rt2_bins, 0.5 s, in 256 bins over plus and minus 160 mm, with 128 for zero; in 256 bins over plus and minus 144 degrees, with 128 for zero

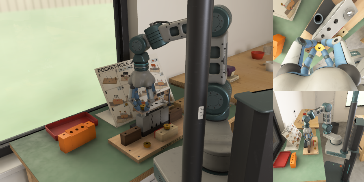R 399 140 142, 0 0 -100, -96 -29 0, 28, tips 0 -20 158, 24 0 158, 0 26 157, -22 0 157. Base. Camera -545 454 609, 89 -27 -37, -31 -95 -4

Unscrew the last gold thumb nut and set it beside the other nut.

0 128 128 128 128 128 77 197 128 123 128 133 128 128 128 127 128 126 128 128 128 128 128
